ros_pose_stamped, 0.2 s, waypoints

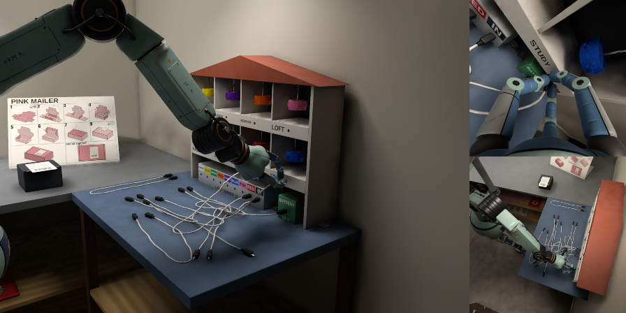R 712 -191 127, 83 -1 -56, 27 -87 42, 7, tips 0 -5 143, 11 5 146, -9 15 146. Base. Camera -17 -975 454, 58 78 -24, 80 -59 1
pose: {position: {x: 0.7121, y: -0.1909, z: 0.1267}, orientation: {x: 0.855, y: 0.223, z: 0.452, w: 0.125}}
gripper: {position: 0.0065}
thumb: {thumb_x: 0.0000, thumb_y: -0.0049, thumb_z: 0.1431}
index: {index_x: 0.0106, index_y: 0.0047, index_z: 0.1464}
middle: {middle_x: -0.0093, middle_y: 0.0146, middle_z: 0.1455}
base: {forward: 0.0000, left: 0.0000, turn_left: 0.000}

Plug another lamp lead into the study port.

pose: {position: {x: 0.7151, y: -0.1881, z: 0.1255}, orientation: {x: 0.846, y: 0.187, z: 0.475, w: 0.155}}
gripper: {position: 0.0034}
thumb: {thumb_x: 0.0000, thumb_y: 0.0106, thumb_z: 0.1326}
index: {index_x: 0.0097, index_y: 0.0038, index_z: 0.1460}
middle: {middle_x: 0.0058, middle_y: -0.0057, middle_z: 0.1327}
base: {forward: 0.0000, left: 0.0001, turn_left: 0.000}
